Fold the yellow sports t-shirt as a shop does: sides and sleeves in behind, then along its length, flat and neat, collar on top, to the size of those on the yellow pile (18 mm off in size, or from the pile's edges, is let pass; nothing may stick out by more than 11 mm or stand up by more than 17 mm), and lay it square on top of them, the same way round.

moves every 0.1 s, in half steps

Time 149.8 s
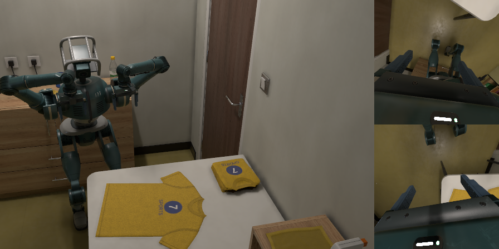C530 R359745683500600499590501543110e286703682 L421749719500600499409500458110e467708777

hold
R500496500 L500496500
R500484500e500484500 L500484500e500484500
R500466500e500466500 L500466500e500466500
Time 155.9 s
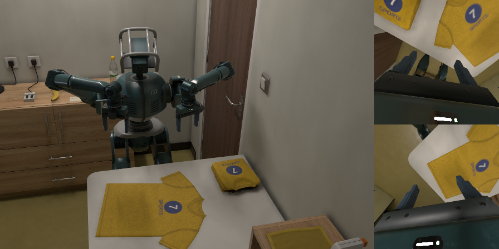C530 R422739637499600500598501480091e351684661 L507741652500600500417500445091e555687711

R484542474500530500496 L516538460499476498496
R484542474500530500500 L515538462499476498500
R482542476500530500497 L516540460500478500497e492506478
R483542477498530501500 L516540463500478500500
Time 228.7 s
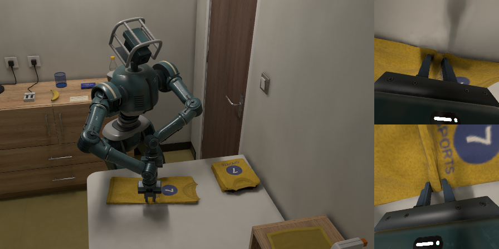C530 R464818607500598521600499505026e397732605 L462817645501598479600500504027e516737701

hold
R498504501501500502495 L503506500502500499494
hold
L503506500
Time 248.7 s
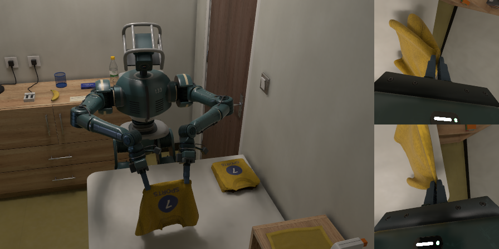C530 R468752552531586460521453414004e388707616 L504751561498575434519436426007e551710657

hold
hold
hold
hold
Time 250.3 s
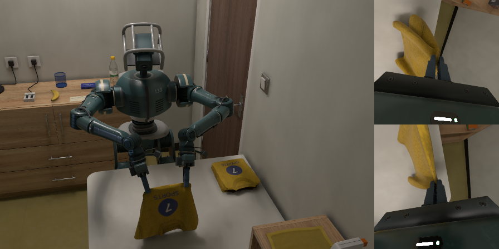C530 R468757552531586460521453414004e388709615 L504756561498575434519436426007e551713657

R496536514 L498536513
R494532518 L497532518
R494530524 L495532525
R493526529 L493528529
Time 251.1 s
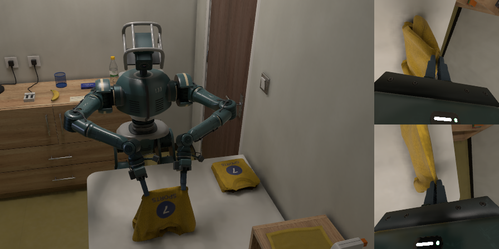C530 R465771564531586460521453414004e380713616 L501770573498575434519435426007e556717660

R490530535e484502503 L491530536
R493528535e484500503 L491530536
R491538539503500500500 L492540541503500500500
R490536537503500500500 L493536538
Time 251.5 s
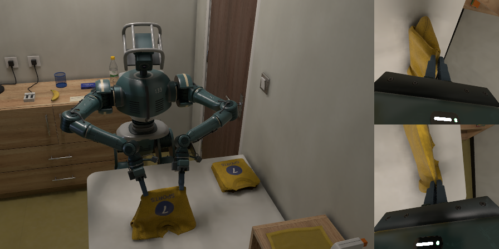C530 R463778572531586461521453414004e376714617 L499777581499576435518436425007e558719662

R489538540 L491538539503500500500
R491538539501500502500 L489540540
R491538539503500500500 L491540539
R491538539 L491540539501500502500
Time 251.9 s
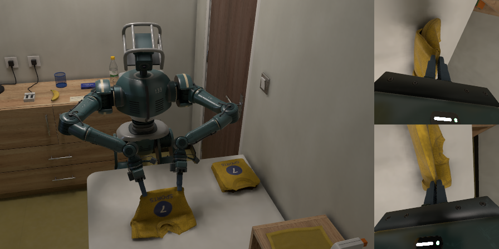C530 R461786580531587462521455413004e374717617 L497785589499577436519437425007e559724663

R490538537 L491538539
R490538537501500502500 L491538539503502500500
R490536537 L490538537
R491536536503500500500 L491536536
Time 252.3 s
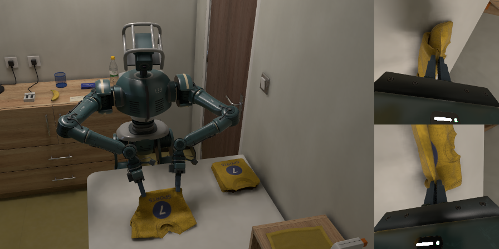C530 R459794588531588463522456413004e371721618 L495793597498578437519438424007e560729665

R490534535503500500500 L491536536503500500500
R491534533 L491536533
R493534532501500502500e503514500 L491536533503500500500
R493536532 L493536535
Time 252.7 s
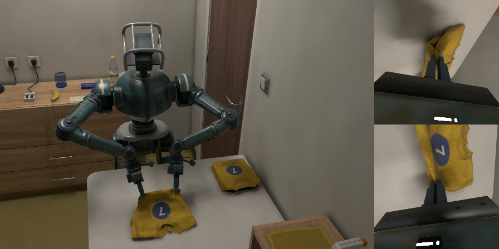C530 R457801595531588464522457412004e370725618 L493801604498579438519440423007e561734666

R492532531503500500500 L493534532503500500500
R490532532 L492534531
R492528531503500500500 L492528528
R493526529 L495524528503500500500
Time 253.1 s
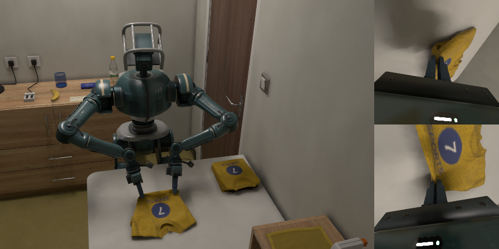C530 R455808602531589466522459412004e370729619 L492808611497579439519441422007e560739667

R492522528503500500500 L495522528
R492518528 L493518526
R493516529501500502500 L494516524501500502500
R493514526501502502500 L495514522
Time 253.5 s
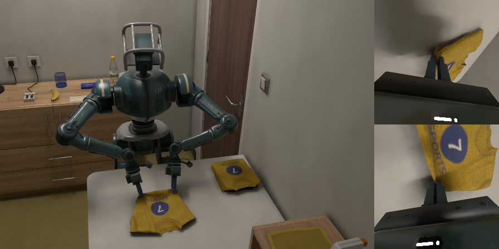C530 R454812608530589467522460411004e369733620 L491812616497580440519442421007e560742669

R493512526 L495512522503500500500
R494508524503500500500 L495510522
R497504515
Le500496497
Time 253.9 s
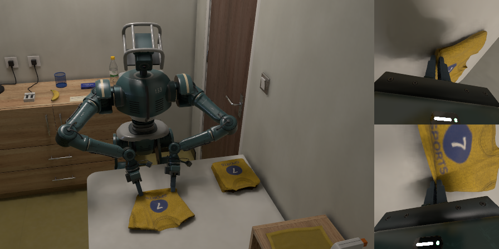C530 R453814613530590468522461411004e368735620 L490814620497581441519443420007e560744669

Re503494497
hold
hold
hold
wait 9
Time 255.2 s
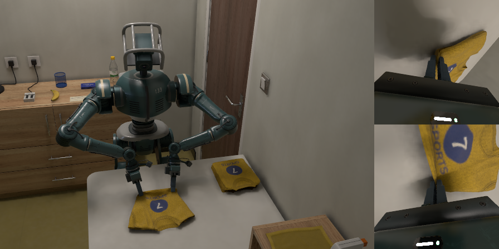C530 R453814613530590468522461411004e369734620 L490814620497581441520443420007e560743669

hold
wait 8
R500500500500500500510 L498500501501500502505
R500500500501500502519 L498500501503500500516
R498500501 L501498502503500500500
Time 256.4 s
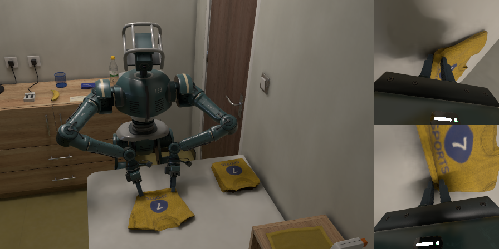C530 R453814613529590469522462410014e369734620 L490814621497581442520444420020e560743669

R498498501503500500521 L500498500503500500514
L500498503504500502500
R500496500503500500515 L498496504504500502515
R500496503 L500496503
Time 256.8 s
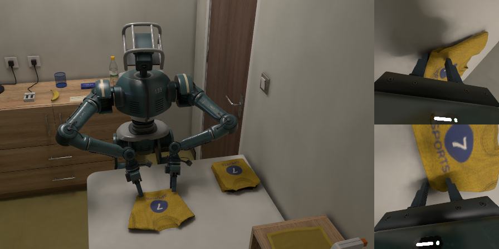C530 R452813613529591470523463410046e369733620 L490813621496583444520446418046e560742669

R500496503501500502506 L500496503504500502506
R497494505507500502500 L500492506510500502500
R498488507510500502500 L499488508514500504503
R499482508510502502500 L498482510514500504500
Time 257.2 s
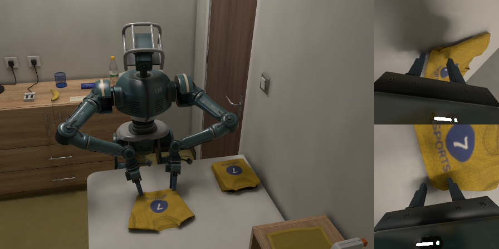C530 R452812614528593475523468408050e368731619 L489811622494587450521452415052e561740669

R498476510511500504505 L496478511515500506503
R498474510511500504500 L496474508515500506500
R500472506511500501500 L498472507515500506500
R500472500513500502500 L501472502517500504500
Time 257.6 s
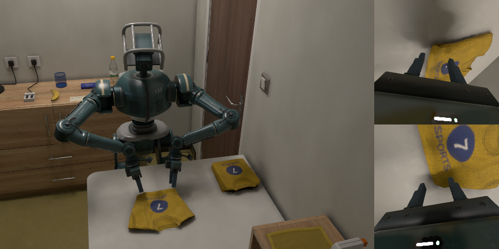C530 R452807616526595481523475406055e368727619 L489806624491591459523461411055e563735669

R500470494513500502496 L502472496519500504496
R501468489513500502500 L505470488521500506500e499466493
R500468482513500502496e503472497 L507466484519500507497e502464496
R503466476514500504500 L509464479519500507500
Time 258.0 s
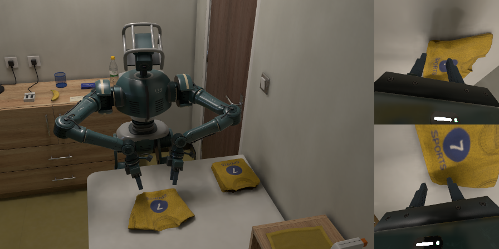C530 R452800613524597490524484404048e368722619 L490800622487595472524476406048e563728668

R504462471514500504500 L509464474521500506500
R504460465513500502500 L513462468521500506500
R503458461513500502495 L514458464521500506496
R507456455513500502500 L516458460519500504500
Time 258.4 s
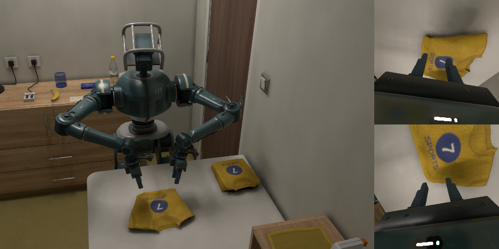C530 R452792606521598499524494403043e369718618 L492792616482598487524491403044e562724666

R505458454513500502500 L516458460518500506500
R504474471 L509474474511500504500
hold
hold
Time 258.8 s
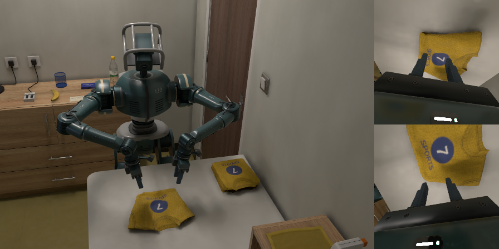C530 R453786600520598505524500403043e372717618 L495786610480598495524500403044e560722664

L501500502500500500500
L500500500
L500500500
R500502494 L500502494
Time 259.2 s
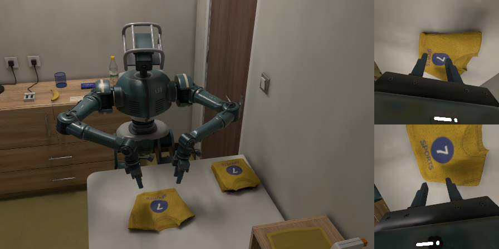C530 R453786600520598505524500403043e372717618 L495786610480598495524500403044e560722664

R509512467 L505512469
R518524440 L511522438500500500497
R523530428 L513528426
R522528429500500500497 L512528427
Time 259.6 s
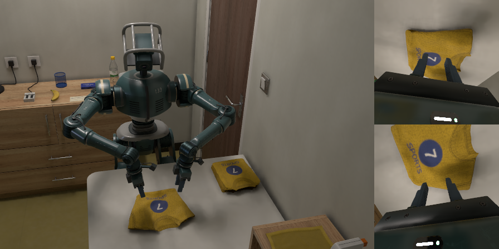C530 R457790589520598505524500403043e378720616 L496790599480598496524501403041e555725659

R518526435 L511526433
R518526438 L512528437
R518528443 L511528441
R516528450 L509528448499500498497
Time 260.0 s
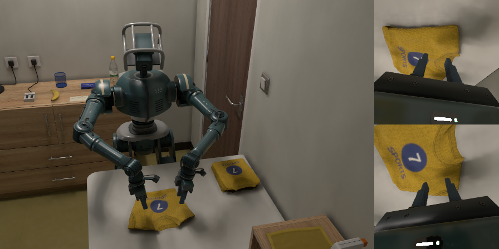C530 R461797575520598505524501403040e389726615 L499797585480598496524501403041e546729653

R512526458 L508526457499500498497
R510526465499500498497 L506526464
R508528475 L505526472
R506528482 L503526482
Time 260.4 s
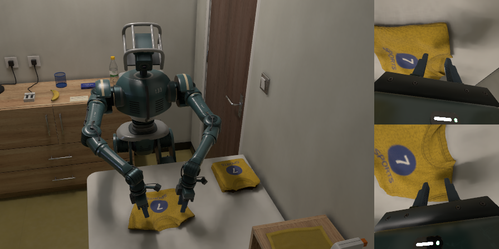C530 R463802569520598505524500403037e398731615 L500801578480598496524500403041e537733649

R504526489 L502526490
R502526493 L502526493
R500526494 L502526496
R500528497 L500528497
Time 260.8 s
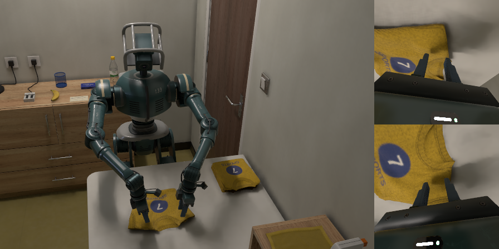C530 R464808567520598505524500403037e402734616 L501808576480598495524500403038e534736649

R500528497 L500526497
R500528497 L500526497
R502526499 L502526499
R500524500 L502526499
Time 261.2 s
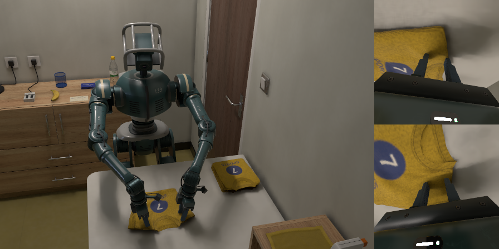C530 R464814566520598505524500403037e404738617 L501814576480598495524500403038e531739648

R500514500
R500506500
L500500500
hold
L500502500
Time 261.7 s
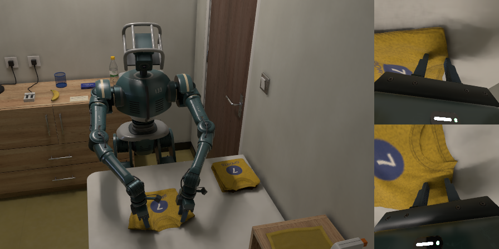C530 R464815566520598505524500403037e405739617 L501815576480598495524500403038e530740648

R500504500 L500504500
R500506500 L500506500
R500508500 L500508500
R500508500 L500508500
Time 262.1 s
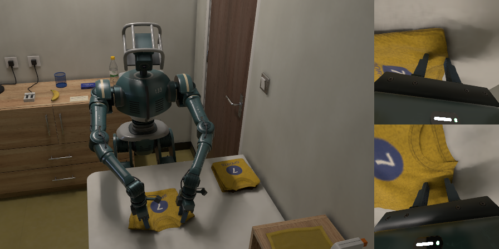C530 R464816566520598505524500403037e405739617 L501816576480598495524500403038e529741648

hold
hold
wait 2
R500502500500500500494 L500502500500500500493
R500504500500500500490 L500502500500500500490
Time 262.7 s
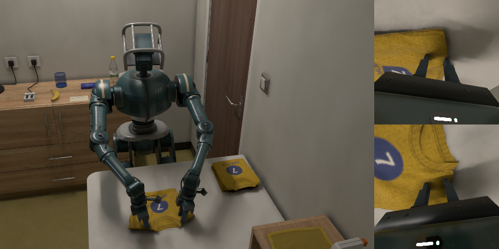C530 R464817566520598505524500403030e406740617 L501816576480598495524500403030e529741648

hold
R500502497500500500497 L499502498500500500497
R500502497
hold
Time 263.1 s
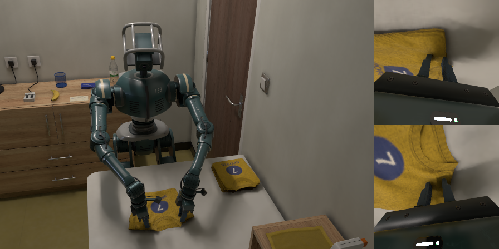C530 R464817566520598505524500403025e406740618 L501816576480598496524501403026e529741648

L502502499
R500502500500500500496 L502502499498500501495
hold
hold
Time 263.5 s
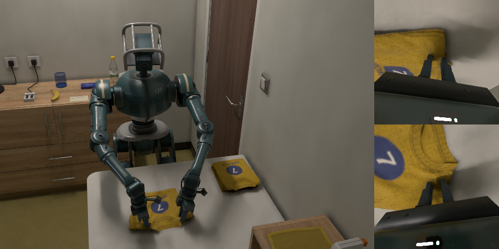C530 R464817566520598505524500403021e406740618 L501816576479598495524500403021e529741648

hold
R499502498500500500493 L500502500500500500494
hold
hold
hold
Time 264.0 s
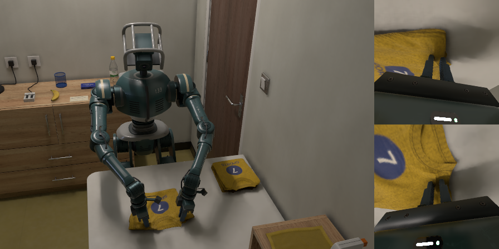C530 R464817566520598505524500403014e406740618 L501816576479598495524500403016e529741648

R502502499500500500496 L502502499500500500494
hold
hold
R500502500
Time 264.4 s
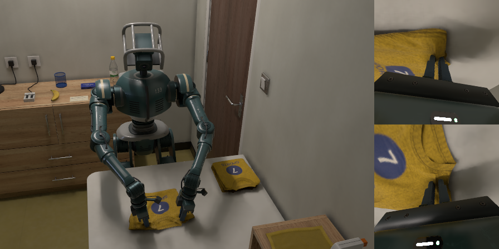C530 R464817566520598506524500403011e406740618 L501816576479598495524500403010e529741648

R500502500500500500496 L500502500499500498497
hold
R500502500500500500504
hold
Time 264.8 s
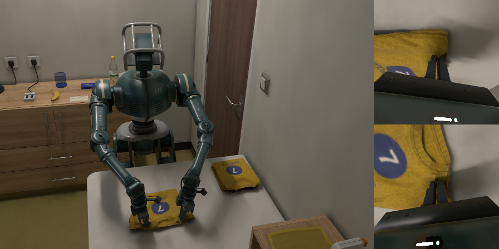C530 R464817566520598506524500403006e406740618 L501816576480598495524500403006e530741648

R500502500500500500495
hold
hold
hold
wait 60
